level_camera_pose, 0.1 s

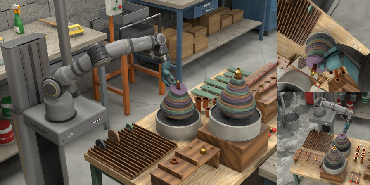R 125 875 1705, 53 38 -75, -22 92 31, 12, tips 13 26 105, 17 50 106, 3 50 106. Base. Camera 1089, -2 47 88, 100 4 0
R531719676553538425478592531012t500500500i500500500m500500500 B500500500

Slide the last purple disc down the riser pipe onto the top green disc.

R530718678553538425478592531028t500492500i500512498m501511498
